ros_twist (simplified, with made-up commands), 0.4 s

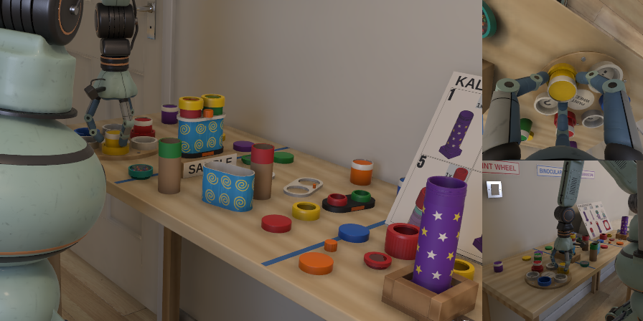R 254 213 45, 1 0 -100, 9 100 0, 49, tips 0 -33 146, 27 16 146, -28 16 146. Base. Camera -523 -990 451, 66 68 -30, 73 -68 6

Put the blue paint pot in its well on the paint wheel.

twist: {linear: {x: 0.002, y: -0.002, z: 0.172}, angular: {x: 0.00, y: 0.00, z: 0.00}}
gripper: {position: 0.082}
thumb: {thumb_x: 0.000, thumb_y: -0.033, thumb_z: 0.000}
index: {index_x: 0.027, index_y: 0.014, index_z: 0.000}
middle: {middle_x: -0.029, middle_y: 0.015, middle_z: 0.000}
cmd_vel: {linear: {x: 0.000, y: 0.000}, angular: {z: 0.000}}
